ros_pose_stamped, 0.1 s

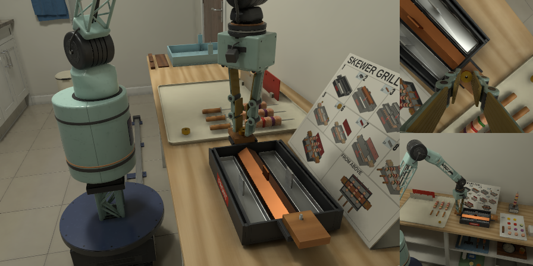R 457 -553 103, 0 0 -100, -60 80 0, 26. Base. Camera 189 -1305 482, 17 88 -45, 98 -21 -3
pose: {position: {x: 0.4568, y: -0.5534, z: 0.1026}, orientation: {x: 0.317, y: -0.948, z: 0.000, w: 0.000}}
gripper: {position: 0.0262}
base: {forward: 0.0000, left: 0.0000, turn_left: 0.000}

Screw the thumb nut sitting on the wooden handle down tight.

pose: {position: {x: 0.4566, y: -0.5532, z: 0.1028}, orientation: {x: 0.148, y: -0.989, z: 0.000, w: 0.000}}
gripper: {position: 0.0005}
